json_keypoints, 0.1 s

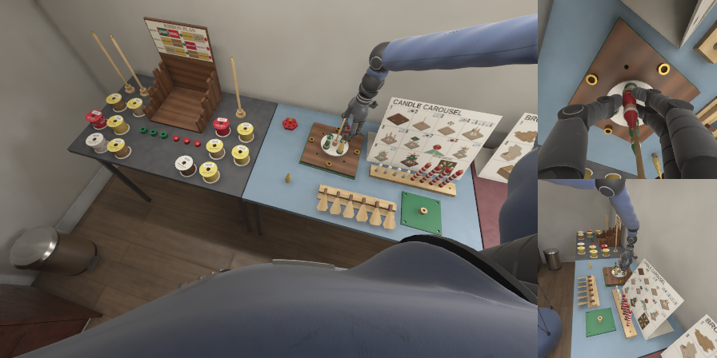R 777 -461 108, -5 10 -99, -99 -11 4, 12, tips 0 -18 176, 15 16 178, -15 16 178. Base. Camera 122 -18 931, 48 -6 -88, -12 -99 0
{"arm": {"points": [782.7, -472.4, 227.3, 792.7, -459.2, 107.4, 761.1, -462.7, 108.6], "thumb": [0.0, -18.1, 175.6], "index": [15.2, 16.0, 177.7], "middle": [-15.2, 16.3, 177.6]}, "base": [0.0, 0.0, 0.000]}

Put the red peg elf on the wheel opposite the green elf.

{"arm": {"points": [777.3, -473.4, 220.9, 780.7, -460.6, 101.2, 760.8, -462.7, 102.1], "thumb": [0.0, -8.5, 172.4], "index": [15.2, 8.4, 175.3], "middle": [-15.2, 9.1, 175.1]}, "base": [-0.1, 0.0, 0.000]}
